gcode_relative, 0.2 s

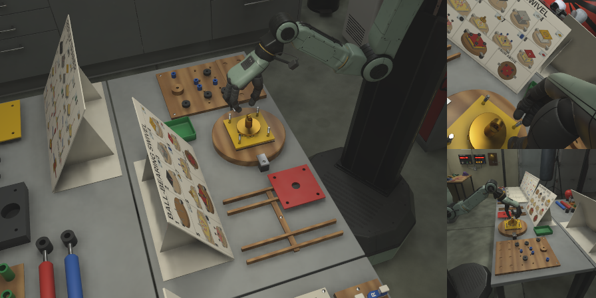R 474 -265 119, 0 0 -100, 89 -45 0, 28, tips 20 33 148, 31 80 150, 8 80 150, -14 48 79. Base. Camera 1275 382 1071, -49 -45 -75, -67 75 -2

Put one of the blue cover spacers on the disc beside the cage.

G91 G1 X-18.8 Y-39.8 Z-1.5 A-0.2 B-0.3 C4.6 S28.0
